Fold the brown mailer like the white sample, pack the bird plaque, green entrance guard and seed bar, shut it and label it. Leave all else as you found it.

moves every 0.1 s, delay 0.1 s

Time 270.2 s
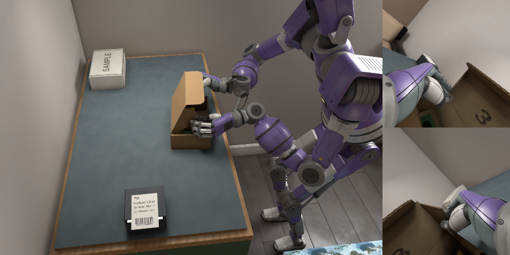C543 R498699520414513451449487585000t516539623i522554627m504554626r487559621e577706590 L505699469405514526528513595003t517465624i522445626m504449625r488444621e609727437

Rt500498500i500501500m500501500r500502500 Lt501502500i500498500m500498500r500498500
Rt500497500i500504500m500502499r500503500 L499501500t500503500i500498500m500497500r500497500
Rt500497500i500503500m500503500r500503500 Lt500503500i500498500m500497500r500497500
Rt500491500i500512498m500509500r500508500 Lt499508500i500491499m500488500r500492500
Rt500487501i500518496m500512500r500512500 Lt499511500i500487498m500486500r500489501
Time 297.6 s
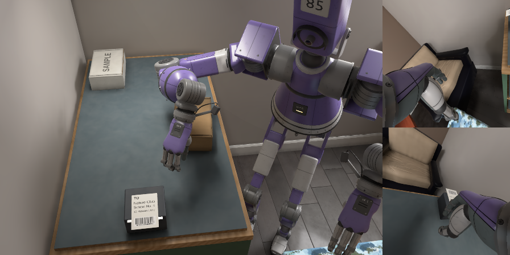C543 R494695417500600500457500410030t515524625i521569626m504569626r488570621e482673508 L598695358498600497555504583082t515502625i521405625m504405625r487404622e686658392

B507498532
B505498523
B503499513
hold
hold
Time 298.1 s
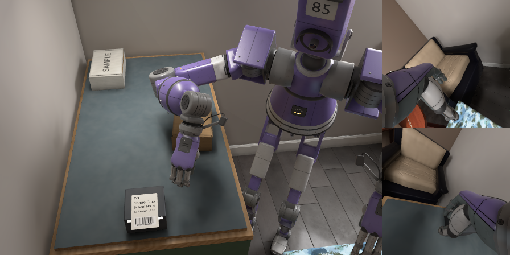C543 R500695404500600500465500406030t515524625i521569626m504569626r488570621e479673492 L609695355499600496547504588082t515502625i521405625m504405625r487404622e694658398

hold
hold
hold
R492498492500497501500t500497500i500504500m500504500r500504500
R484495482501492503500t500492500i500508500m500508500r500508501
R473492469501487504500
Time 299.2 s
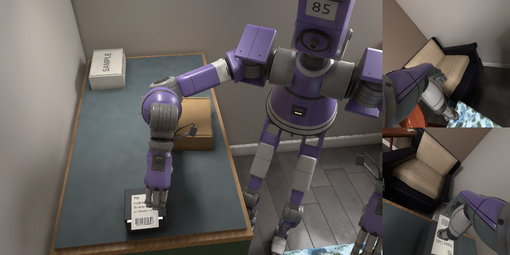C543 R479689382490599502496501400046t515516625i521577626m504577626r488578621e482671473 L609695356499600496547504588082t515502625i521405625m504405625r487404622e694658398

R480514479500492504500
R491518491499496502500
R497512498
R499504500
hold
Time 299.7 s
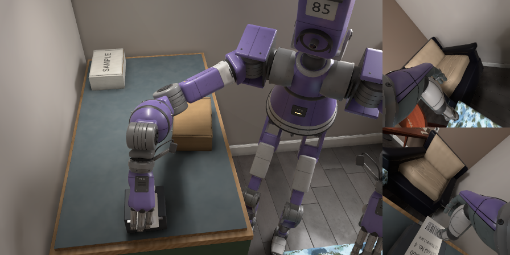C543 R470695373485599501510502401046t515516625i521577626m504577626r488578621e485671464 L609695356499600496547504588082t515502625i521405625m504405625r487404622e694658398

hold
hold
hold
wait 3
R500506500504500498500
R500514500507500495500
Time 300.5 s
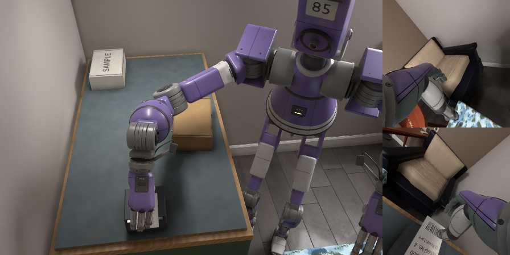C543 R470696373485599501510502400046t515516625i521577626m504577626r488578621e485671465 L609695356499600496547504588082t515502625i521405625m504405625r487404622e694658398

R500522500511500493500
R499526501513500492500
R499521505510501493500
R499512509506501496500
R499505509
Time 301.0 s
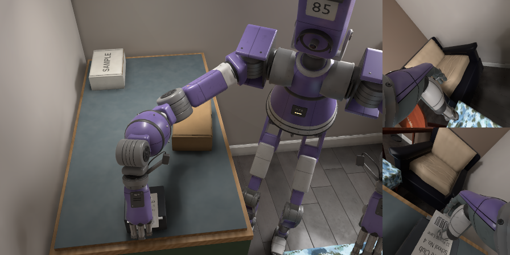C543 R470706375497598519510519402046t515516625i521577626m504577626r488578621e489671457 L609695355499600496547504588082t515502625i521405625m504405625r487404622e694658398

R499501507
R499500504
hold
hold
Rt500504500i500496500m500497500r500497500
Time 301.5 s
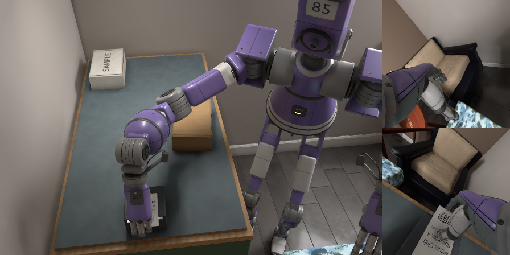C543 R470707377498598520510521403046t515516625i521577626m504577626r488578621e488671459 L609695356499600496547504588082t515502625i521405625m504405625r487404622e694658398

R500499499t500506500i500493500m500494500r500495500
R500498498t500506500i500493500r500495500
R500497498t500505500i500493500m500494500r500495500
R500496498t500505500i500493500m500494500r500495500
R501496497t500505500i500493500m500494500r500495500
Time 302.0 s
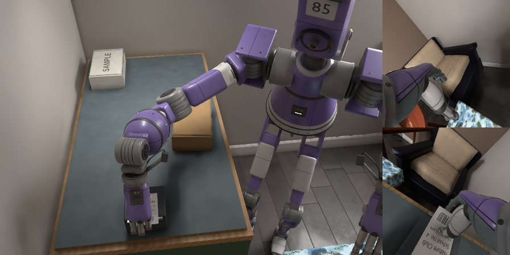C543 R470706377498598520510520403031t515523625i521568626m504569626r488571621e488671458 L609695356499600496547504588082t515502625i521405625m504405625r487404622e694658398

R501496497t500505500i500493500m500494500r500495500
R500496498t500505500i500493500m500494500r500495500
R500497498t499505500i500492500m500494500r500495500
R500497498t499505499i500492499m500494499r500495500
R500497498t500505500i500493499m500494500r500495500
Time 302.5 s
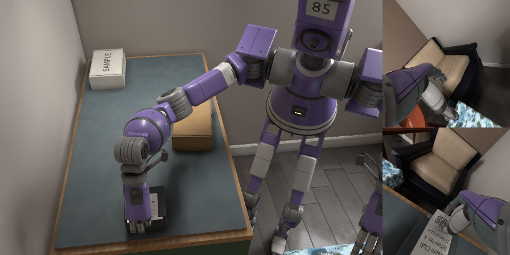C543 R470704375498598520510520403012t515531625i521556626m504560626r488563622e489669456 L609695356499600496547504588082t515502625i521405625m504405625r487404622e694658398

Rt500505500m500495500r500495500
Rt500504500m500495500r500495500
R500500500t500505500m500495500r500495500
Rt500504499i500497499m500499499r500492500
Rt501509497i500494498m500499499r500491500
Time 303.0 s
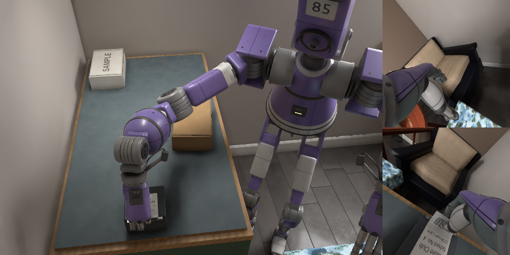C543 R470703375498598520510521403001t515536625i521551626m504551626r488555622e489669456 L609695356499600496547504588082t515502625i521405625m504405625r487404622e694658398

Rt501513495i499491497m500499498
Rt501514495
R500500500t501515495i499492497m500497499
R500498502t502515495
R500494504
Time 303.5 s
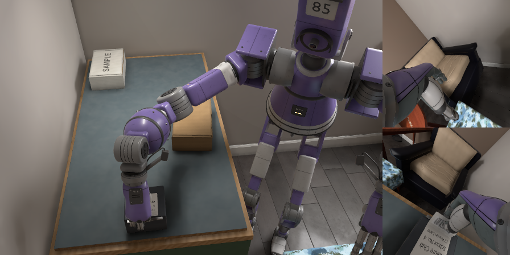C543 R470703376497598521510521403000t515537624i521549625m504550624r488547622e489669456 L609695356499600496547504588082t515502625i521405625m504405625r487404622e694658398

R499488507
R499484511i499492497
R499482513m500497499e492492510
R498481513
R498481514
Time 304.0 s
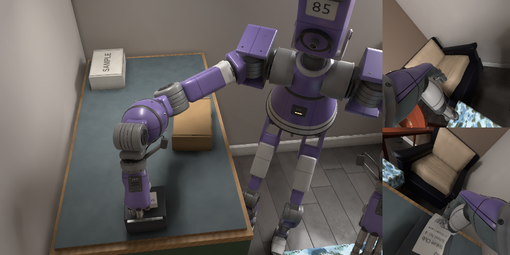C543 R470695381497598520510520403000t515538624i520548625m504550624r488547622e486667460 L609695356499600496547504588082t515502625i521405625m504405625r487404622e694658398

R499482513
R498481513
R498481513
R498481514
R499481513
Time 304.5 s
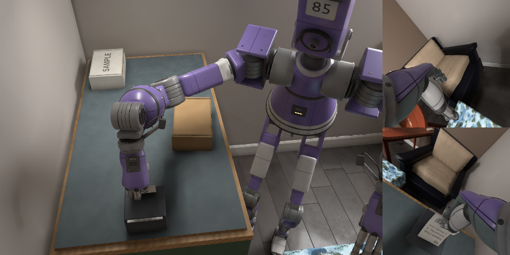C543 R469685388497598520510520403000t515538624i520548625m504550624r488547622e483663465 L609695356499600496547504588082t515502625i521405625m504405625r487404622e694658398

R499480510
R499481508
R500485504
R500490502m501496498
R500495500501500499500
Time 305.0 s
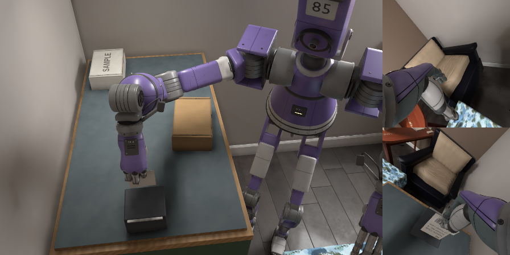C543 R468676392497598520510520403000t515538624i520548625m504550624r488547622e482660467 L609695356499600496547504588082t515502625i521405625m504405625r487404622e694658398

hold
hold
hold
B499500497
B497501490
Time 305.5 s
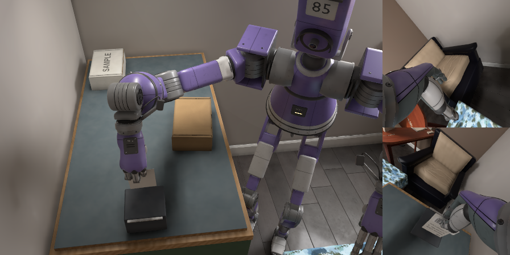C543 R468675392498598521510521403000t515538624i520548625m505550624r488547622e482659466 L609695356499600496547504588082t515502625i521405625m504405625r487404622e694658398

B493501480
B490502469
B486503458
B483504449
B481505440
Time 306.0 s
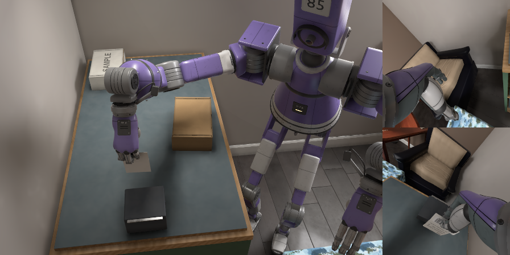C543 R461675412501598521500521402000t515538624i520548625m505550624r488547622e483659481 L597695360499600497556504582082t515502625i521405625m504405625r487404622e688658394

B479505434
Ri500493497m500496497 B477506428
B476506425
B475507422
Ri499496499m500496498 B475507422
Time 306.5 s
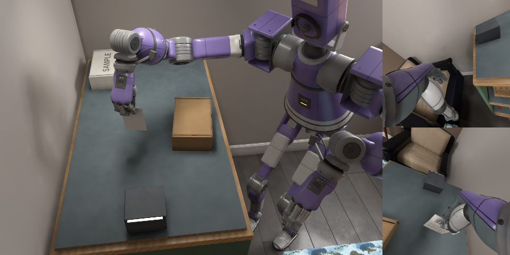C543 R454675462506598520474521406000t515537624i521547624m505549624r488547622e492659521 L571695376498600497576504565082t515502625i521405625m504405625r487404622e668658385

B475507421
B476506423
R500500500 B476506426
B478505433
B480505438
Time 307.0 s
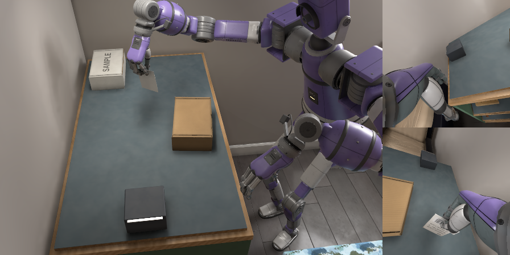C543 R461675516512598517448521417000t515537624i521547625m504549624r488547622e515659563 L549695401497600498591504540082t515502625i521405625m504405625r487404622e644658382

B483504445
B486503454
B488503463
B491502474
B495501484
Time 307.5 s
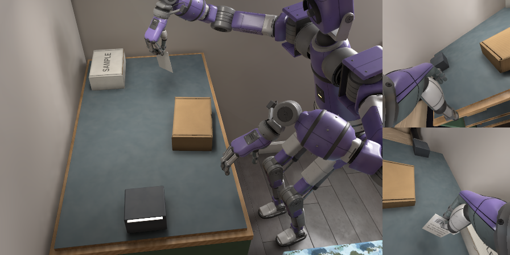C543 R473675548514598515434521428000t515537624i521548625m504549624r488547622e536659586 L539695419497600498597504523082t515502625i521405625m504405625r487404622e628658383

hold
hold
hold
hold
hold
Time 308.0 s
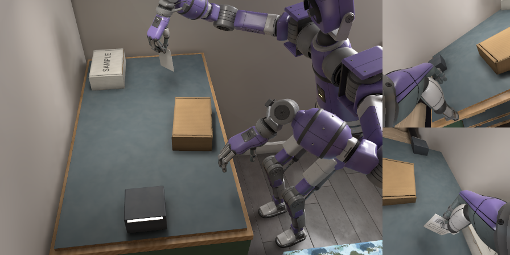C543 R474675551515598515433521429000t515537624i521548625m504549624r488547622e540659589 L538695421497600498598504522082t515502625i521405625m504405625r487404622e626658384

hold
hold
R504500491501497499500
R510500480503493499500
R517501466505488498500m500495497
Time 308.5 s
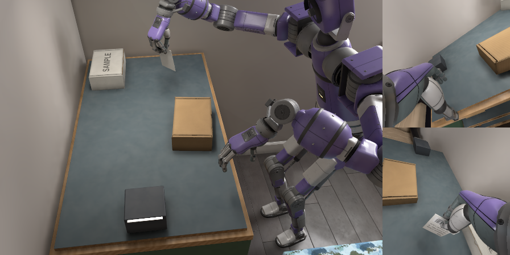C543 R476675549515598516435522427000t515537624i521548625m504549624r488547622e539659588 L538695421497600498598504522082t515502625i521405625m504405625r487404622e626658384

R523501456506485498500
R526501449507482497500e490495476
R526501447508481497500e490488474
R526500448507482497500e491484473
R528501447507482497500e492481471
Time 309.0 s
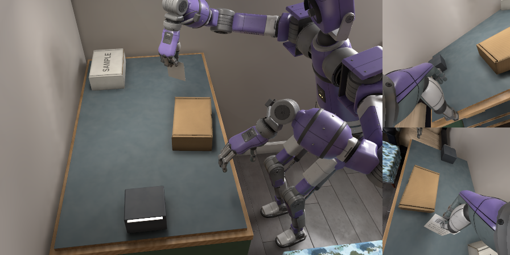C543 R488675524511594533461535415000t515537624i521548625m504549623r488547622e535657577 L538695421497600498598504522082t515502625i521405625m504405625r487404622e626658384

R528501447507481497500e493482466
R527502448508482497500e494484459
R525505452510484496500e497481457
R520509460512486497500e500482458
R513511474511491498500e501486465
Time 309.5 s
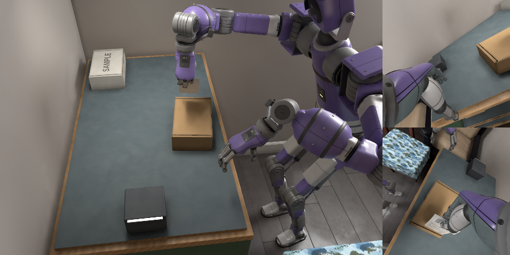C543 R502677498503586551492551414000t515537624i521548625m504549623r488547622e531647557 L538695421497600498598504522082t515502625i521405625m504405625r487404622e626658384

R507512485510495499500e502489474
R502507495506499500500
R500502499502500500500
hold
R500500500
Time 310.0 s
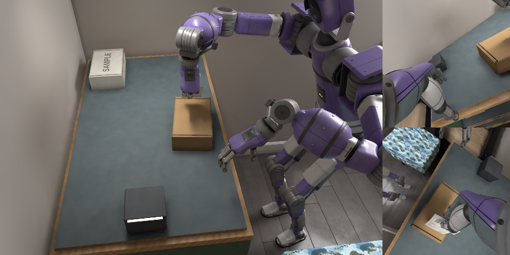C543 R504680492501579562499562421000t515537624i521548625m504549623r488547622e532642546 L538695421497600498598504521082t515502625i521405625m504405625r487404622e626658384

hold
hold
R500503500
R501506499
R501511498500501500500
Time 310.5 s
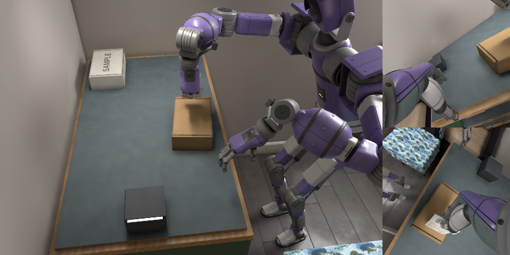C543 R505681492501579561499561421000t515537624i521548625m504549623r488547622e532643546 L538695421496600498598504522082t515502625i521405625m504405625r487404622e626658384

R501514497
R500516494
R500515491
R500514489
R500514487
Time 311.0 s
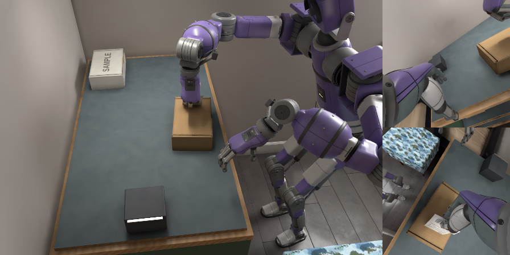C543 R505688489502579561498561421000t515537624i521548625m504549623r488547622e532647544 L538695421497600498598504522082t515502625i521405625m504405625r487404622e626658384

R499515487
R499514488
R500515489
R500516489
R500516490
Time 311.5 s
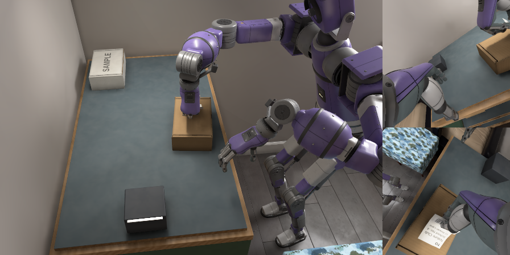C543 R505697482502579561498561421000t515537624i521548625m504549623r488547622e533650538 L538695421496600498598504522082t515502625i521405625m504405625r487404622e626658384

R500515491
R500512494
R500508496
R500504498
hold
